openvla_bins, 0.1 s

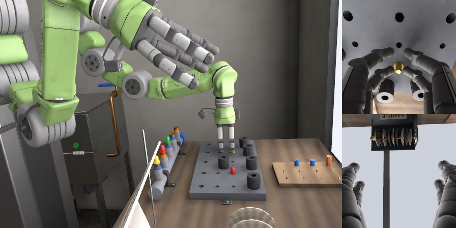R 47 -78 427, 86 52 -3, 20 -27 94, 126, tips 18 -74 147, 18 74 147, -18 74 147, -18 -74 147. L 196 115 990, 11 96 26, 20 -28 94, 15, tips 18 15 147, 18 -16 147, -18 -16 147, -18 15 147. Base. Camera 409, -10 -96 -26

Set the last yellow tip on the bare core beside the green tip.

128 128 128 128 128 128 255 128 128 128 128 128 128 128 128 128 128 128 128 128 129 128 128 128 128 9 128 127 128 128 129 128 128 129 128 128 127 128 128 128 128
